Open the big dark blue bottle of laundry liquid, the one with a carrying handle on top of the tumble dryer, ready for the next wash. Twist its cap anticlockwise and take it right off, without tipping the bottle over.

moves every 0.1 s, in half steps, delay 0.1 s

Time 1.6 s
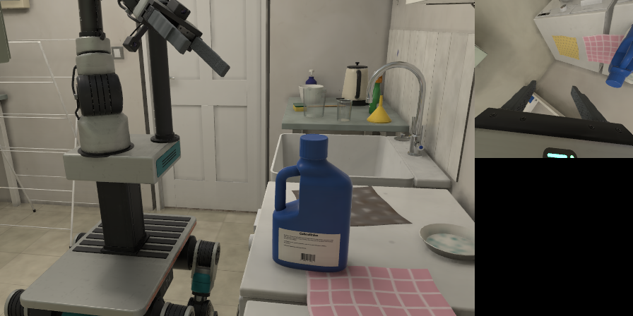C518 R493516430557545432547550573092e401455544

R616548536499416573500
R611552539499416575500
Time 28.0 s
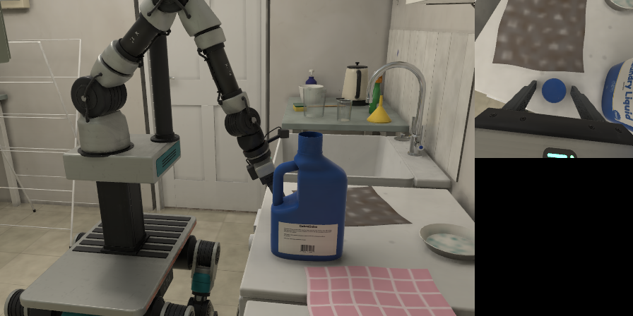C518 R533623504543590502506500400089e464480509

R480424499
R474400498
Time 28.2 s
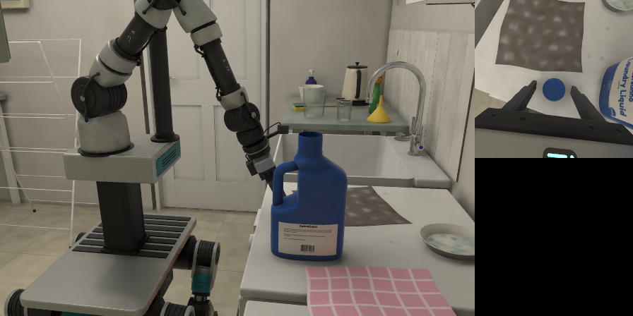C518 R532619504542591502505500400089e462478507

R472384498
R472382498
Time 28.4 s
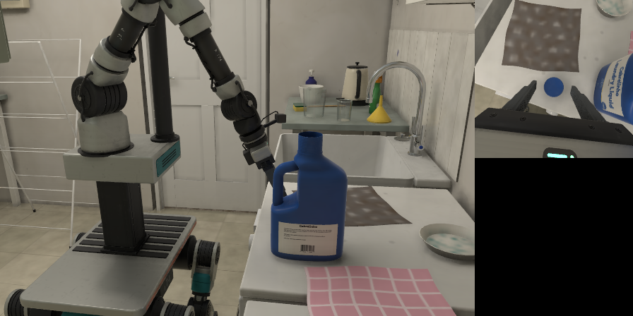C518 R530611504542591502505500400089e454474501

R476396498
R480420501502498500500
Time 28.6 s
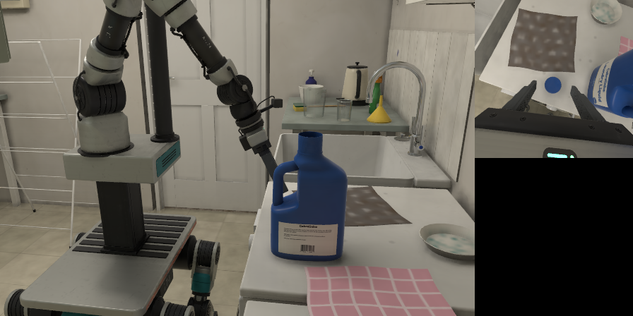C518 R528599503542591501505499400089e439469493

R488452502
hold
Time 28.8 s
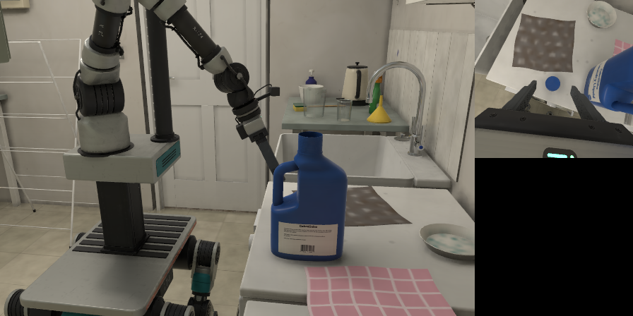C518 R526594503542591502505499400089e434468492

hold
hold
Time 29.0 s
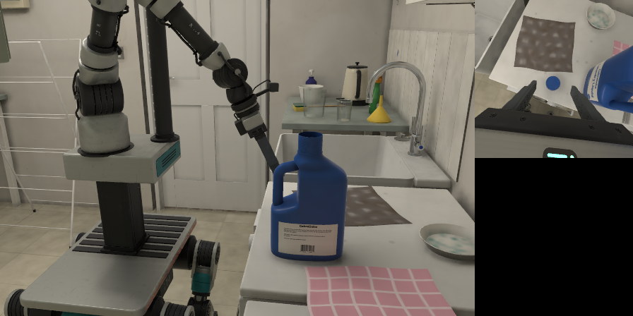C518 R526593503542591502506500400089e433468492

hold
hold
